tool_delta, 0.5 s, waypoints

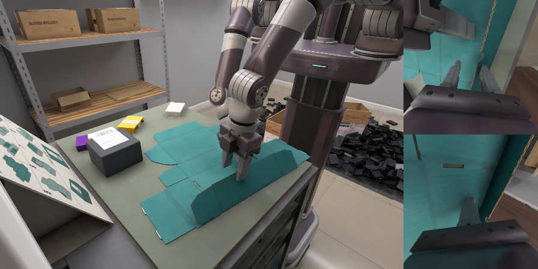R 130 419 520, 30 72 -63, 71 -61 -35, 0. L 86 379 462, -5 100 7, 59 8 -80, 46. Base. Camera 449, 0 51 86, 100 -1 0

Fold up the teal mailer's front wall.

R505496509501501499500 L499555500494500500499 B500500500
